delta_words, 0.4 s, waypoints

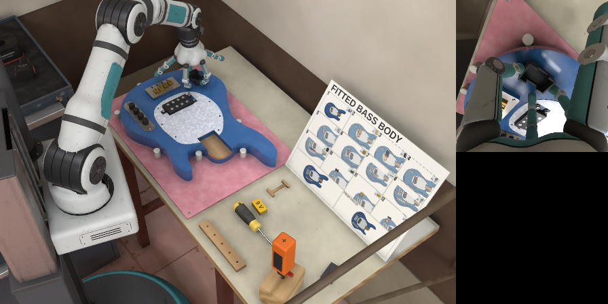R -143 1292 1510, 0 100 6, 31 6 -95, 57, tips 0 -34 145, 113 -37 129, 22 31 147, -21 30 147, -113 -37 129. Base. Camera 1354, -1 74 67, 100 2 0

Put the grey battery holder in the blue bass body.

R right 0 open 10t500492501i500500501m504504500r500500500l500500500 B500500500
